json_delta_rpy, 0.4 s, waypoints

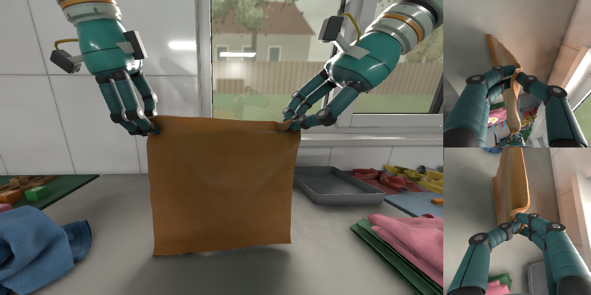R 471 -131 1051, 28 58 -76, 94 0 35, 0, tips 0 -3 141, 12 5 144, -12 7 145. L 473 131 1048, 34 -17 -92, 94 0 35, 0, tips 0 5 142, 12 -9 145, -12 -9 145. Base. Head 0 15. Camera 201 0 1080, 97 0 -26, 0 -100 0

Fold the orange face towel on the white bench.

{"right": {"position": {"x": 43.0, "y": -0.4, "z": -18.6}, "rotation": {"roll": 0.0, "pitch": -1.5, "yaw": 0.0}, "thumb": {"thumb_x": 0.0, "thumb_y": 15.5, "thumb_z": -9.8}, "index": {"index_x": 0.0, "index_y": -12.3, "index_z": -5.9}, "middle": {"middle_x": 0.0, "middle_y": -16.0, "middle_z": -8.1}}, "left": {"position": {"x": 41.8, "y": 0.4, "z": -18.8}, "rotation": {"roll": 0.0, "pitch": -1.7, "yaw": 0.0}, "thumb": {"thumb_x": 0.0, "thumb_y": -17.3, "thumb_z": -10.0}, "index": {"index_x": 0.0, "index_y": 15.3, "index_z": -7.4}, "middle": {"middle_x": 0.0, "middle_y": 17.0, "middle_z": -8.0}}, "base": {"forward": -0.1, "left": 0.2, "turn_left": 0.0}, "head": {"pan": 0.1, "tilt": 0.0}}
